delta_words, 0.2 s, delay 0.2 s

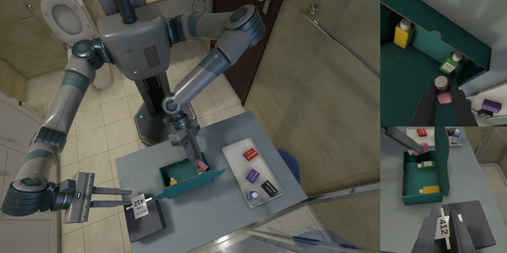R -247 626 69, 67 74 6, 9 0 -100, 20. L -7 697 204, 32 70 -64, 54 42 73, 23. Base. Camera 797, -5 88 47, 100 6 0

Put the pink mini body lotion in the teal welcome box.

L left 59 down 10 near 34 tipaway 10 cw 30 tipright 23 close 3 B500500500
